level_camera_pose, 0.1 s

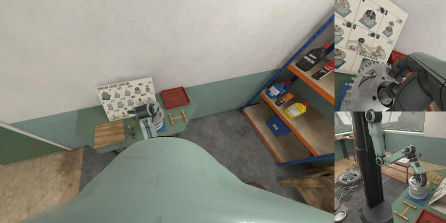R -109 734 436, 0 100 0, 24 0 97, 87, tips 20 4 149, 30 110 150, 8 110 150, -14 52 67. Base. Head -3 58. Camera 894, 0 85 53, 100 0 0
R473683359500600500524500597087t500500500i500500500m500500500r500500500 B500500500 E500500

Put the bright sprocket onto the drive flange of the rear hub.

R473683358501600500524500597072t501534497i499483500m500483498
